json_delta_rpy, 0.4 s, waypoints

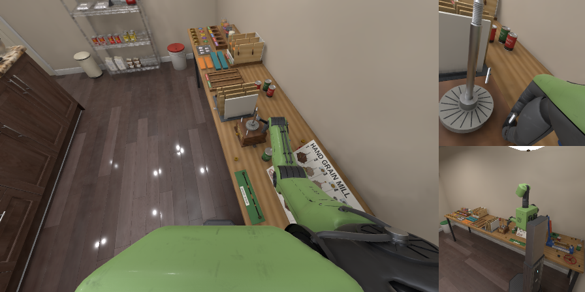R 672 -269 103, 10 20 -97, 83 -55 -3, 2, tips 15 35 124, 16 60 125, 7 45 63, -10 43 56. Base. Head 0 58. Camera 120 -1 804, 53 0 -85, 0 -100 0

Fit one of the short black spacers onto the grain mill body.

{"arm": {"position": {"x": -1.2, "y": 0.9, "z": 2.9}, "rotation": {"roll": 0.0, "pitch": 0.1, "yaw": -0.1}, "grip": 0.05, "thumb": {"thumb_x": -0.1, "thumb_y": -2.2, "thumb_z": -0.1}, "index": {"index_x": -0.7, "index_y": 2.6, "index_z": 0.1}, "middle": {"middle_x": -0.1, "middle_y": 0.0, "middle_z": -0.2}, "ring": {"ring_x": 0.0, "ring_y": -1.0, "ring_z": 0.0}}, "base": {"forward": 0.1, "left": 0.0, "turn_left": 0.0}}
